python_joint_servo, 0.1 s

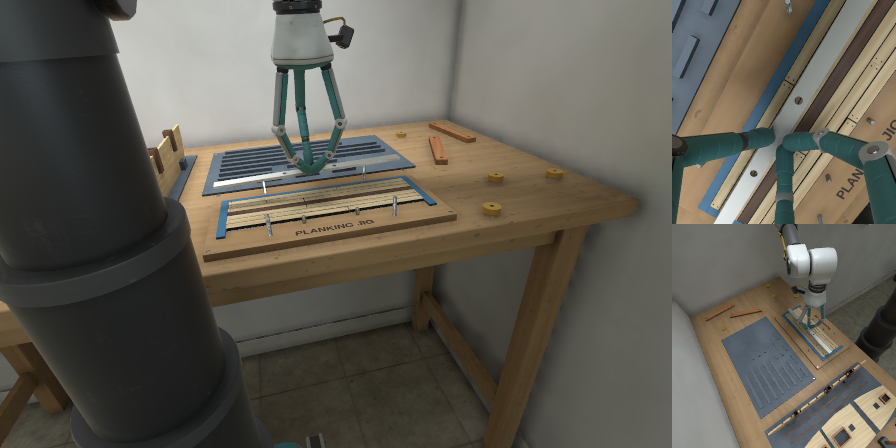R joints 26 62 -62 132 -134 84 64, 264 -197 892, 8 0 -100, -100 -1 -8, 4, tips 0 -15 199, 4 3 199, -4 3 199. Torso joints 528. Base. Camera -242 -130 1070, 86 -17 -49, -23 -97 -6
arm.servo_j([0.456, 1.078, -1.079, 2.298, -2.345, 1.458, 1.121])
arm.gripper.move(0.004)
arm.move_thumb(0.000, -0.015, 0.199)
arm.move_index(0.004, 0.003, 0.199)
arm.move_middle(-0.004, 0.003, 0.199)
torso.move(0.528)
base.move(0.000, 0.000, 0.000)

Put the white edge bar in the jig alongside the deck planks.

arm.servo_j([0.342, 1.159, -1.120, 2.420, -2.471, 1.411, 1.220])
arm.gripper.move(0.008)
arm.move_thumb(0.000, -0.003, 0.195)
arm.move_index(-0.013, -0.007, 0.191)
arm.move_middle(0.012, -0.007, 0.191)
